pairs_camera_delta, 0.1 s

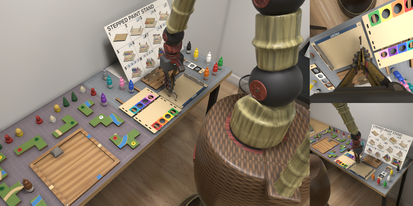R 70 -75 1278, -1 69 72, -88 34 -33, 3. Base. Camera 1722, 0 -69 -72

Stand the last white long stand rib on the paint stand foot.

position x=+9 y=+21 z=-11 rotation rx=+0.0 ry=-10.0 rz=-10.5 grip=-3 | base forward=+0 left=+0 turn_left=+0.0
